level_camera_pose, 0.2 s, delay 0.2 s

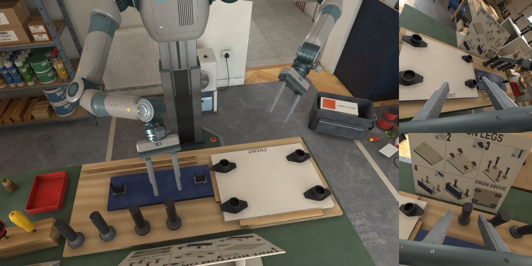R -126 718 436, 15 78 -60, -97 0 -25, 64. L 273 670 722, -48 58 -66, -71 -69 -10, 84. Base. Camera 1749, -2 73 69, 100 3 0
R468680359515578440403500475064 L568667430452558434429431490084 B500500500

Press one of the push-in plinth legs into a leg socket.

R467679357516578439403500474064 L568667431451557434430429490084
